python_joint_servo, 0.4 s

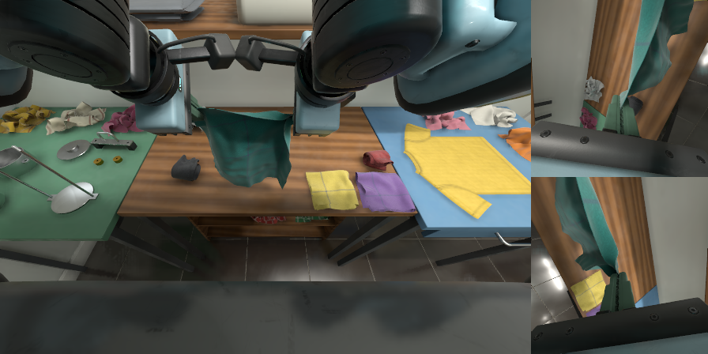R joints 134 26 -80 122 72 -99 4, 479 -61 1076, 62 2 -79, 79 -3 62, 2. L joints 151 39 -97 128 79 -83 2, 479 126 1078, 62 -2 -79, -79 -2 -62, 2. Torso joints 379. Base. Head 0 54. Camera 197 0 1271, 58 0 -81, 0 -100 0
right.servo_j([2.340, 0.451, -1.397, 2.135, 1.257, -1.732, 0.077])
right.gripper.move(0.002)
left.servo_j([2.630, 0.673, -1.694, 2.239, 1.383, -1.454, 0.035])
left.gripper.move(0.002)
torso.move(0.379)
base.move(0.000, 0.000, 0.000)
head.move(0.002, 0.949)

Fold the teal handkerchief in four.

right.servo_j([2.350, 0.454, -1.365, 2.133, 1.357, -1.747, 0.075])
right.gripper.move(0.000)
left.servo_j([2.640, 0.685, -1.661, 2.238, 1.489, -1.472, 0.017])
left.gripper.move(0.000)
head.move(0.001, 0.948)
